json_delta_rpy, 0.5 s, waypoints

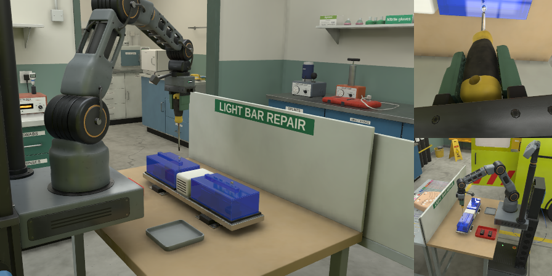R 482 221 294, 0 0 -100, -24 97 0, 33. Base. Camera -241 -951 513, 57 79 -23, 81 -58 2

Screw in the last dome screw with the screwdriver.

{"arm": {"position": {"x": 0.0, "y": 0.3, "z": -9.6}, "rotation": {"roll": 0.0, "pitch": -0.5, "yaw": 1.4}, "grip": 0.17}, "base": {"forward": 0.2, "left": 0.0, "turn_left": 0.0}}
